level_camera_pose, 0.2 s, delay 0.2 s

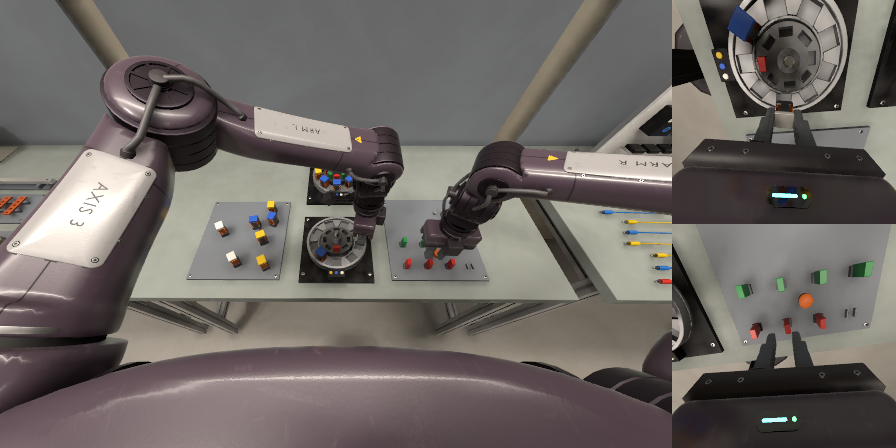R 253 532 268, 0 100 -1, 100 0 -8, 23. L 70 531 327, 0 100 0, 18 0 98, 25. Base. Head 0 55. Camera 610, 0 83 56, 100 0 0
R563633317500600499600500492023 L517633332500600500518500598025 B500500500 E500500

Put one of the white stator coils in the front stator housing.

R566637317500600499600500499023 L517635332500600500517500598000
